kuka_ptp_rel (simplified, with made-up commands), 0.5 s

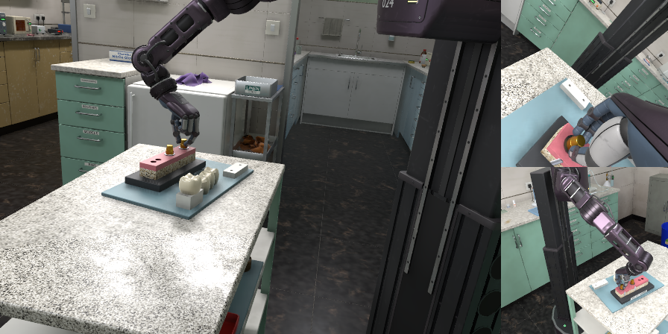R joints 74 47 -127 51 -45 78 24, 396 -361 79, 2 -1 -100, -81 58 -2, 10, tips 13 25 104, 20 48 106, 5 48 106, -8 34 56, -18 32 50. Torso joints 862. Base. Camera 576 609 360, -32 -89 -32, -95 31 8

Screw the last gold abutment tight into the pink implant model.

PTP_REL {A1 -0.92, A2 8.98, A3 1.07, A4 5.94, A5 15.94, A6 -13.94, A7 22.00}
GRIP(0.0)
SET_thumb({thumb_x 2.5, thumb_y 15.5, thumb_z -6.4})
SET_index({index_x -2.3, index_y -8.2, index_z -2.4})
SET_middle({middle_x -0.4, middle_y -9.6, middle_z -4.2})
SET_ring({ring_x 0.1, ring_y -0.1, ring_z -2.8})
SET_little({little_x 0.7, little_y 0.5, little_z -2.4})
